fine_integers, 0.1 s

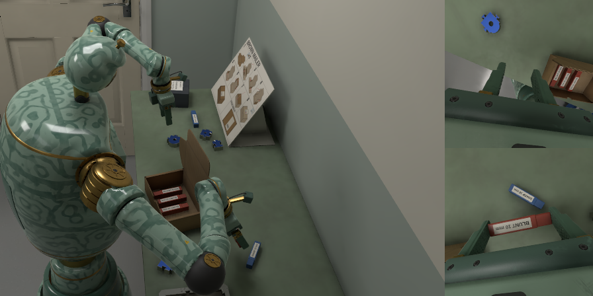R 434 -255 113, 46 -2 -89, -1 -100 1, 99. L 386 241 207, 13 0 -99, 0 -100 0, 46. Base. Camera -107 -1146 1245, 36 70 -62, 91 -41 8
43435,-25456,11345,30369,-177,7456,9924,38567,24125,20669,31300,-43,2116,4566,0,0,0

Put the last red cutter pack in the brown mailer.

43320,-25449,11399,30364,-178,7479,9463,38523,24106,20681,31305,-42,2134,4566,-2617,315,-36
